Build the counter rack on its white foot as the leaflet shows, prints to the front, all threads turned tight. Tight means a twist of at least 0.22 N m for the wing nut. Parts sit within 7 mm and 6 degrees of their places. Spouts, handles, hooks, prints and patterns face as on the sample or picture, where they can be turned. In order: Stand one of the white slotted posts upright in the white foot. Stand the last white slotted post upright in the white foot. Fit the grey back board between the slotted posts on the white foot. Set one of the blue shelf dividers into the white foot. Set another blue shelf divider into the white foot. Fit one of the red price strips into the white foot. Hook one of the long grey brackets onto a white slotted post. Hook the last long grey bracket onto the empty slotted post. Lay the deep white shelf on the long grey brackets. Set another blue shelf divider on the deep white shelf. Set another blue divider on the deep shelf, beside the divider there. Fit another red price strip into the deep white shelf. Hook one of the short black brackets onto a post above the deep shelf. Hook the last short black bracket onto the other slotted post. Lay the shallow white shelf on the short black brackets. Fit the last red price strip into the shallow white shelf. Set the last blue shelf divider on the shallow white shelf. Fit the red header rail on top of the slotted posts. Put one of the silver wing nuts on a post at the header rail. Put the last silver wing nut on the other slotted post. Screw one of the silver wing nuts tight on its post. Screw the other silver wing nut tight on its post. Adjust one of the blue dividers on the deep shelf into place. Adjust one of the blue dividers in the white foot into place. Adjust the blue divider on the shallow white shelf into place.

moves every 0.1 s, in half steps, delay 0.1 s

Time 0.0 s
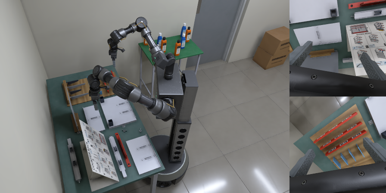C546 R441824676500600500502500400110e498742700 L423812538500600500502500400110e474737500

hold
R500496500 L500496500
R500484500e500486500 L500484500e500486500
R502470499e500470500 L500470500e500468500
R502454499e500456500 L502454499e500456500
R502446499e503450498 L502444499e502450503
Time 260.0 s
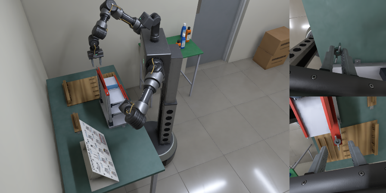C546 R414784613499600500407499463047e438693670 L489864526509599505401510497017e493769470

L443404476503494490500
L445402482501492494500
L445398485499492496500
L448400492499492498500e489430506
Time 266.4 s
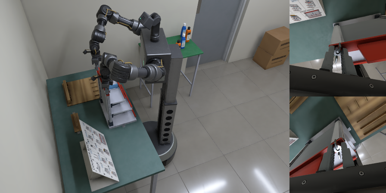C546 R415793613499600499522501598017e429706672 L441793548497600501526500597017e472702497

R502502499499622498500e502500499 L500504500498628501500
R502502499499622498500 L500504500498628501500
R502502499499622498500e502498499 L502504499497628502500e498498501
R500502500499622498500e499500498 L502504499496626501500
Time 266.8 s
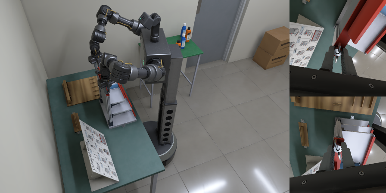C546 R415793613499600499582501558017e429707672 L441793548498600501585501553017e472703496

R500502500499620498500e503494498 L500504500496626501500
R500502500499622498500e502500499 L500504500496628501500
R500502500499620498500e498504501 L500504500498626501500
R500502500499622498500e499502498 L500504500498628501500
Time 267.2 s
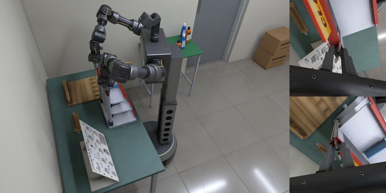C546 R415793613499600499595501469017e429706671 L441793548498600501592503460017e472703497

R500502500499622498500 L500502500497628502500
R500502500499616498530e492514503 L500502500497620502530
R500502500499576498500 L500502500498580501500
R500502500499534498500
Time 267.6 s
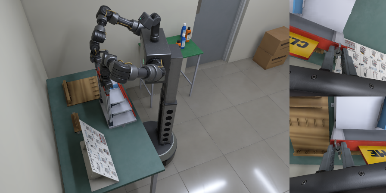C546 R415793613499600499554500416021e428708672 L441793548498600501544502410017e472703497

L500502500500508500500
hold
hold
R500498500500492500500 L500500500500492500500
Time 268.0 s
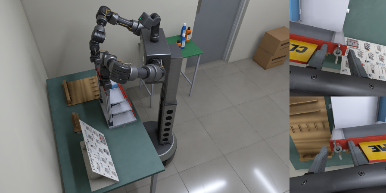C546 R415793612499600499547500412047e428709672 L441793547498600501536502407047e472703496

R500500500500450500500 L500500500500452500500
R500500500500404500500 L500500500502406499500e500496503
R501500502501378502500 L502500499503378498500
R501500502501372502500e517470492 L503500500503370498500
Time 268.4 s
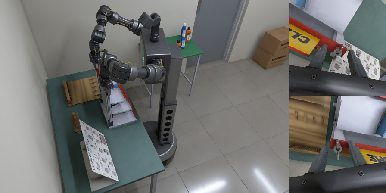C546 R415793612500600499579499439047e428707672 L441793547498600501571502430047e472703497

R500500500501370502500 L501500502503370500500
R500498500501368502500 L500500500503370500500e501498502
R500500500501370502500 L500500500503370498500
R500500500500372500500e520474490 L500498500503370498500
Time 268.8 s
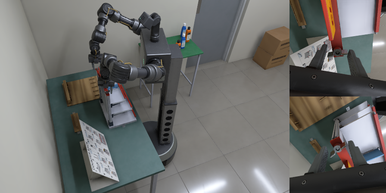C546 R415793612499600499597501524047e432702670 L441794547498600501599502512047e472703496

R500500500500372500500 L501500502502370499500
R498498501501370502500 L500500500502370499500e500498500
R501500502501370502500 L500500500503372500500
R500498500501370502500 L500498500503372500500e503496500
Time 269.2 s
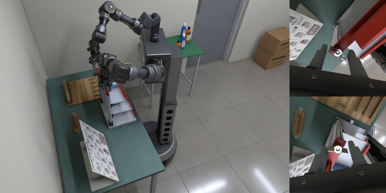C546 R414793612500600500543501590047e436697668 L441793547498600501553500585047e471703496

R502500499500370500500 L501500502504370499500
R500500500500370500500e525476486 L500500500503370498500
R501500502500372500500e515484493 L500500500503370498500e500498500
R500498500500372503500 L500500500502370499500
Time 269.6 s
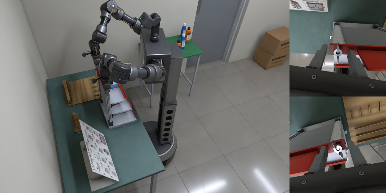C546 R415793612500600500456500590047e440693665 L441793547498600501468498595047e472703496

R501500502500370500500e500500503 L501500502502370499500
R500500503500370500500e498502501 L501500502503370498500
R498500501500370500500e497502502 L500500500504370499500
R500500500500370503500e498500501 L500500500503372500500
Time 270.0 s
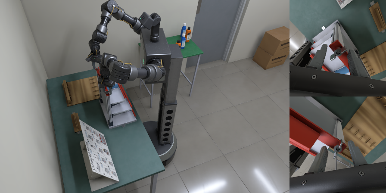C546 R414793613500600499401500512047e441692665 L441793548498600501403498523047e472703496

R502500499501370502500 L500500500502372499500
R500500500501372502500e500502500 L500500500503370498500e500498503
R500498500501372502500 L500500500503370498500
R501500502500370500500e497504502 L500500500503370498500
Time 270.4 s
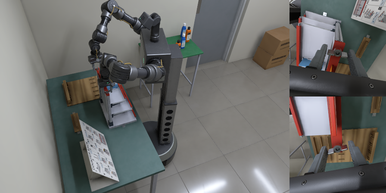C546 R415793612499600499421499439047e441691664 L441794547498600501414499448047e471703496

R500500500500370500500 L501498502503372500500
R500500500500378500500 L501500502503378500500e502498499
R500500500501422502500 L500500500502420499500
R501500502501468502500
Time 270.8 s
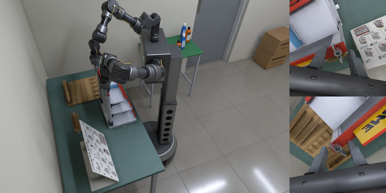C546 R414793612500600499494499400047e442690664 L441794548497600501481500402047e472704496

hold
R500498500500500500500 L501500502500500500500
hold
R500500500
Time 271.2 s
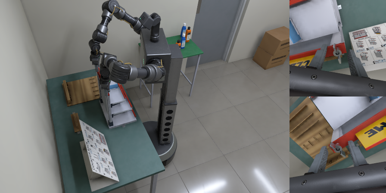C546 R415793612499600499501499400047e443690663 L441794548498600501488501401047e472703496

L500498500
R502498499502500499500 L503496500498500497500
R502496499502500499460 L501496502498500497460
R500498500500500500460 L501496502499500498460
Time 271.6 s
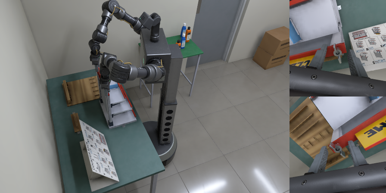C546 R415793612500600500501500400047e443690662 L441793548499600500488500401047e471703497

R500500503500500500460 L500498500500500500460
R501500502500500500461 L500500500500500500463
hold
hold
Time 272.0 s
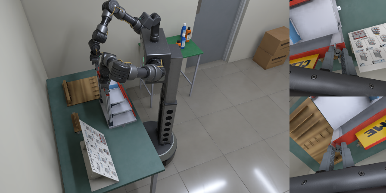C546 R415793612500600500500500400017e443690662 L441793548499600500488500401016e471703497

R500500500500526500500 L501500502500528500500
R500500500500572500500 L501500502500574500500e500498503
R500500500499608498500 L500500500499612498500
R500500500499622498500 L501500502499626498500
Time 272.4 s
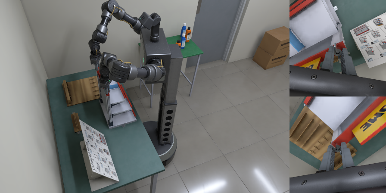C546 R415793612500600500470500405016e442691663 L441793547499600500458499409016e471703497

R500500500500626500500 L501500502499630498500e501498502
R500500500500626500500 L501500502500630500500
R503500500500626500500 L501500502500632500500
R501500502500626500500 L501500502500630500500e500498500
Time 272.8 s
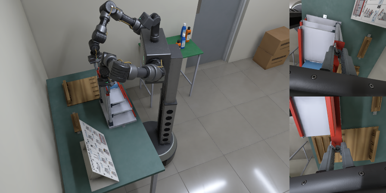C546 R415793612500600500408500460016e438695666 L441793547499600499403499475016e471702498

R500500500500626500500 L501500502499628498500
R500500500500626500500 L501500502499630498500
R503500500500626500500e485522509 L501500502500630500500e503500500
R501500502500628500500 L503500500500630500500
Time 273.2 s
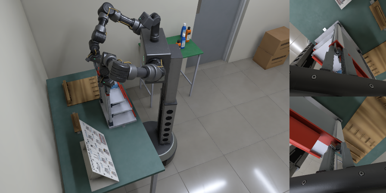C546 R415793612500600500410500544016e433700669 L441793548499600499420500560016e471702498

R503500500500626500500 L503500500500630500500
R500500500500626500500 L503500500499630498500e500500500
R502500499500626500500 L503500500499630498500
R503500500500626500500e491512502 L503500500499630498500e501496502
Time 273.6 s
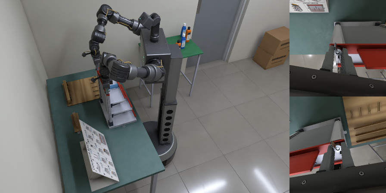C546 R414793612500600500476500597016e430705671 L441793548499600499496500600016e471702498

R503500500500626500500e498500501 L503500500500630500500
R501500502500628500500e502496499 L503500500500630500500
R501500502500626500500e502498499 L503500500499628498500
R500500500500626500500 L503500500499630498500
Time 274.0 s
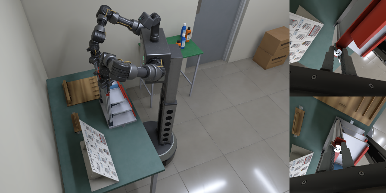C546 R415793612500600500558500581016e429706671 L441793548499600500575501566016e471702498

R500500500500626500500e502498499 L503500500499632498500
R500500500499626498500 L503500500499632498500
R503500500500628500500e502496499 L502500499500632500500e501498502
R502500499500626500500e500500500 L502500499500630500500
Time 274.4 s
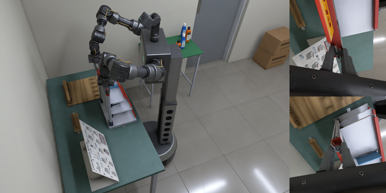C546 R415793612500600500600500509016e429707671 L441793548499600499598501483016e471702498

R502500499500628500500e505492496 L500500500499630498500
R500500500499626498500e500500500 L500500500499628498500
R500500500499600498530 L500500500500602500531
R500500500500554500500 L500500500500556500500
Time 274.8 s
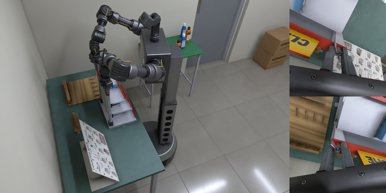C546 R415793612500600500571500430016e429706671 L441793548500600500549500413016e471701498

hold
hold
hold
hold
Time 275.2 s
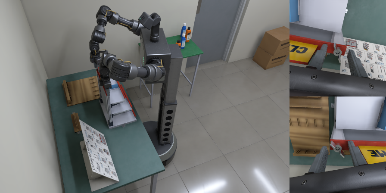C546 R415793612500600500561500420046e429707671 L441793548500600500536500407047e471702498

R501500502499472498500 L501500502500472500500
R501500502500426500500 L500500500500426500500
R500500500500388500500e515476496 L500500500501388502500e500500500
R500498500500372500500 L500500500501372502500
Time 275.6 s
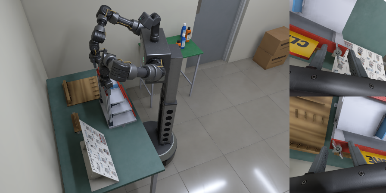C546 R415793612500600500582500443046e429707671 L441793548500600500563500422047e471702498

R502498499500370500500 L502500499501370502500
R502498499500372500500e518474491 L503500500500372500500e501498502
R500500500500372500500 L500498500500370500500
R498500501501368502500 L498498501500368500500
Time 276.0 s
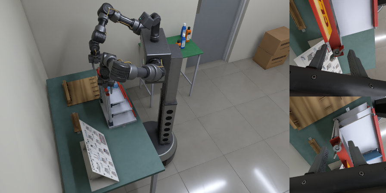C546 R415793612500600500596500528046e432702669 L441793547499600499600501500047e471702498

R501500502500370500500e520474490 L500500503501370502500e502500499
R501500502500370500500 L500500500501372502500
R500500500500370500500 L502500499501370502500
R500500500498370501500e521476488 L502500499500370500500e500500500
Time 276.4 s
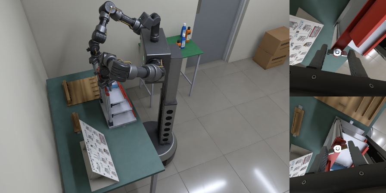C546 R415793612500600500528500596046e437696666 L441793548499600500554501584047e471702498

R500498500498370501500 L500500500500370500500
R501498502500370500500 L498500501500370500500e501496502
R501500502500372500500e509492493 L500500503501370502500
R500500500500372500500e498500501 L501498502501370502500
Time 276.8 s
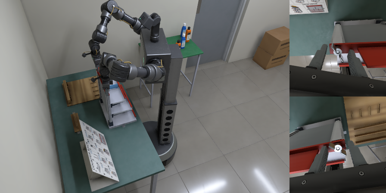C546 R415793612500600500452500588046e441692664 L441793548500600499478500598047e471702498

R500500500500372500500 L500498500501372502500
R498500501500372500500e498500501 L500500500500372500500
R500500500500370500500e500500503 L500502500502372499500
R500500500500370500500e497502502 L501500502500372500500
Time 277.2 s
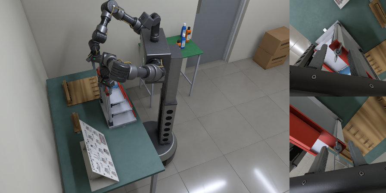C546 R415793612500600500402500518046e441692664 L441793548499600499411500545047e471702498

R500500500500370500500e500500500 L501500502500370500500
R500500500500372500500e503498500 L500498500500370500500
R501500502500372500500e501500502 L500500500501370502500
R500498500500372500500 L500500500501372502500
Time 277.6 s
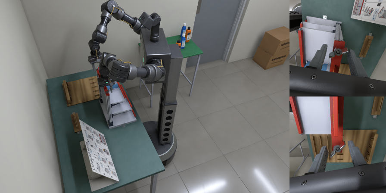C546 R415793612500600500424500435046e441692664 L441793548500600499409499459047e471702498

R502498499500370500500 L500500500501370502500e502498499
R500500500500370500500 L500500500502370499500
R501500502500398500500 L503498500500398500500
R501500502500446500500 L503500500500446500500
